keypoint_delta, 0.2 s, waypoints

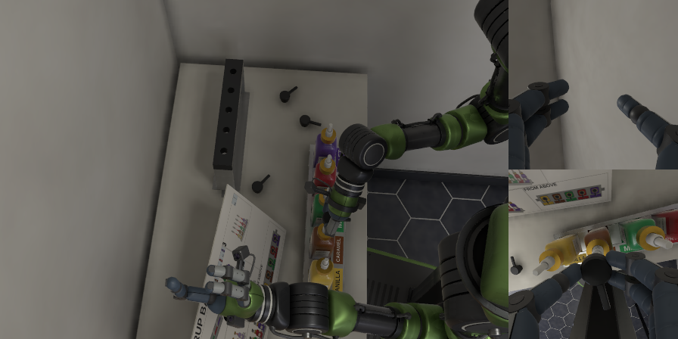R 153 1270 454, -14 99 -3, 23 6 97, 22, tips 0 -19 144, 12 21 146, -12 21 146. L -96 812 197, -47 -88 1, -88 47 3, 50, tips 0 34 146, 12 -33 147, -12 -33 147. Base. Camera 1548, -1 91 41, 100 1 0

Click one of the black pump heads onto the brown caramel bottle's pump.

R498508495507503522501499493t500521491i500479491m500479491 L500500500496502500504498500t500500500i500500500m500500500 B500500500
